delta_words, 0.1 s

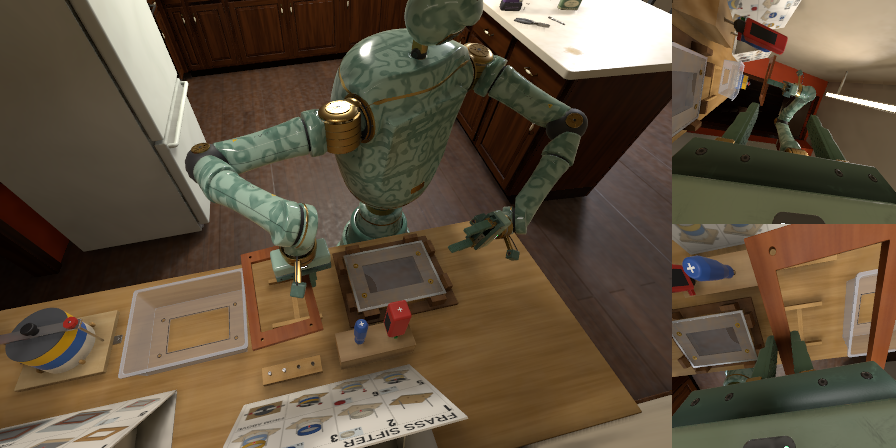R -82 624 329, 0 100 0, -96 0 -28, 20. L 301 653 459, -88 -19 -45, 23 -97 -3, 68. Base. Camera 854, -2 78 62, 100 2 0

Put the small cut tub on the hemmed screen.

R left 8 up 6 near 1 ccw 19 close 19 L right 9 up 42 near 29 tipaway 2 ccw 12 tipleft 14 close 8 B500500500
